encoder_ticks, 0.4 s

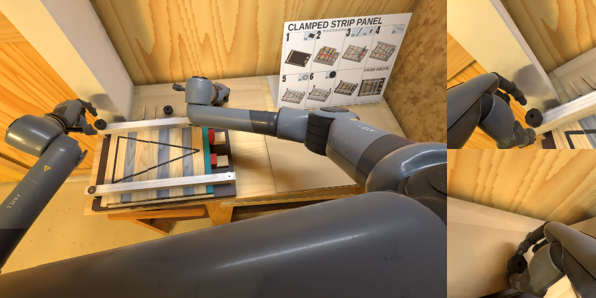R joints 44 22 -69 74 13 -84 110, 620 -91 32, 3 0 -100, 72 -69 2, 15, tips 16 24 123, 25 68 124, 6 44 68, -13 41 60. L joints -3 50 -21 115 12 -49 50, 556 307 131, 21 -5 -98, -97 -8 -21, 26, tips 17 -17 124, 26 -76 125, 6 -43 75, -13 -40 66. Torso joints 834. Base. Head -12 63. Camera 112 -13 679, 44 -9 -89, -21 -98 0
2549,2300,1264,2885,2201,1091,3301,15,16,24,123,25,68,124,6,44,68,-13,41,60,2011,2622,1809,3359,2184,1490,2615,26,17,-17,124,26,-76,125,6,-43,75,-13,-40,66,834,0,0,2048,1912,2767

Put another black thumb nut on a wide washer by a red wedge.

2696,2364,1057,2924,2386,1136,3433,0,18,36,121,24,57,121,6,44,65,-13,42,57,2011,2621,1809,3358,2184,1491,2614,26,17,-17,124,26,-76,125,6,-44,74,-13,-40,66,835,0,0,2048,1910,2765
